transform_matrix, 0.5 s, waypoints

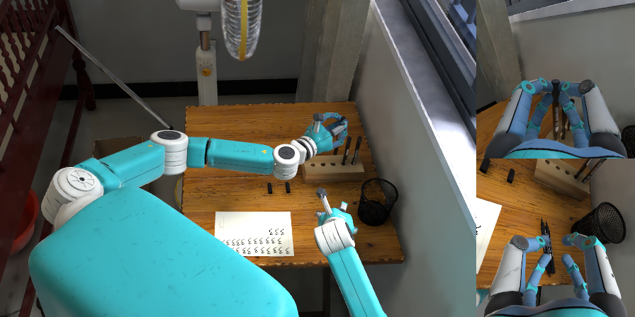R 529 -79 758, 69 27 -67, 24 -96 -14, 30, tips 0 -21 123, 22 0 123, 0 22 123, -22 0 123. L 729 46 874, 99 -17 0, -12 -70 70, 13, tips 0 13 121, 13 0 121, 0 -13 121, -13 0 121. Base. Camera -204 -346 1773, 53 43 -73, 62 -78 0
right matrix: 0.683 0.242 0.690 0.529 0.067 -0.960 0.270 -0.079 0.728 -0.139 -0.672 0.758; gripper: 0.030; thumb: 0.000 -0.021 0.123; index: 0.022 0.000 0.123; middle: 0.000 0.022 0.123; ring: -0.022 0.000 0.123
left matrix: 0.117 -0.123 0.985 0.729 0.693 -0.701 -0.170 0.046 0.711 0.703 0.003 0.874; gripper: 0.013; thumb: 0.000 0.013 0.121; index: 0.013 0.000 0.121; middle: 0.000 -0.013 0.121; ring: -0.013 0.000 0.121
base: 0.000 0.000 0.000

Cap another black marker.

right matrix: 0.805 0.218 0.552 0.537 0.113 -0.969 0.218 -0.075 0.583 -0.113 -0.805 0.756; ring: -0.023 0.000 0.123
left matrix: 0.118 -0.123 0.985 0.728 0.693 -0.700 -0.171 0.045 0.711 0.703 0.003 0.853; gripper: 0.001; thumb: 0.000 -0.008 0.107; index: -0.018 0.001 0.098; middle: 0.000 0.015 0.100; ring: 0.016 0.001 0.100
base: 0.000 0.000 0.001
